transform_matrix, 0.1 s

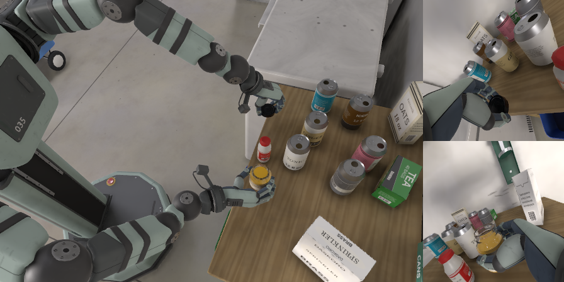R 659 -37 78, 49 84 -25, 87 -50 0, 45, tips 13 11 104, 18 69 105, 3 70 105, -11 69 102. L 683 181 67, -2 1 -100, -96 -27 1, 37, tips 14 -12 105, 18 -61 105, 3 -62 106, -10 -55 100. Camera 629 -348 729, -14 53 -84, 99 9 -10
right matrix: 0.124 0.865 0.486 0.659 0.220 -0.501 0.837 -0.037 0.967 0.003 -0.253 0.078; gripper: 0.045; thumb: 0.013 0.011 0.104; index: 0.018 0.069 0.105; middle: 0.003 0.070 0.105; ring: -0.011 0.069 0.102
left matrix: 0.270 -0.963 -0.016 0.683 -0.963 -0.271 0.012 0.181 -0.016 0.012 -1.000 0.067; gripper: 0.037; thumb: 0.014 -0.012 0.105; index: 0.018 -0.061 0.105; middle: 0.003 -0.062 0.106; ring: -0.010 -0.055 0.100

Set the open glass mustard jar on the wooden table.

right matrix: 0.123 0.871 0.475 0.678 0.222 -0.490 0.843 -0.058 0.967 0.002 -0.254 0.067; gripper: 0.030; thumb: 0.016 0.045 0.093; index: 0.017 0.049 0.101; middle: 0.003 0.058 0.103; ring: -0.011 0.064 0.102
left matrix: 0.047 -0.999 -0.009 0.715 -0.999 -0.047 0.007 0.184 -0.007 0.009 -1.000 0.043; gripper: 0.021; thumb: 0.016 -0.047 0.094; index: 0.016 -0.042 0.100; middle: 0.004 -0.052 0.103; ring: -0.009 -0.050 0.098
